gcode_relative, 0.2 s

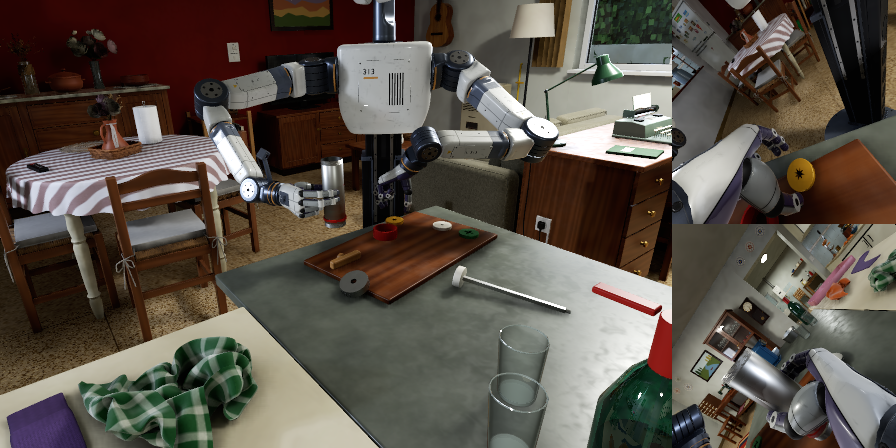R 515 -133 171, -17 99 0, 99 17 0, 46, tips 15 17 124, 24 78 125, 7 78 125, -10 43 56, -22 42 51. L 328 27 66, 0 0 -100, 58 81 0, 62, tips 15 -8 124, 24 -85 126, 6 -85 125, -10 -40 66, -22 -39 60. Base. Camera 1582 -23 519, -92 -9 -37, -8 100 -4

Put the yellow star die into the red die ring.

T1 G91 G1 X0.0 Y0.0 Z0.0 A0.0 B0.0 C0.0 S31.5
T2 G91 G1 X0.0 Y-0.1 Z-0.4 A0.0 B0.0 C0.0 S62.6
